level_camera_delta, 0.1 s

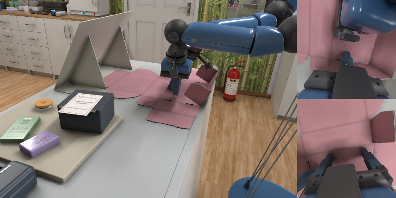R 118 363 896, -33 94 12, 35 0 94, 94. L 109 346 779, 9 97 23, 93 0 -36, 0. Base. Camera 381, 1 44 90, 100 -3 0

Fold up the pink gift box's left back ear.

R501515501500500499501 L456499485493504503500 B500500500
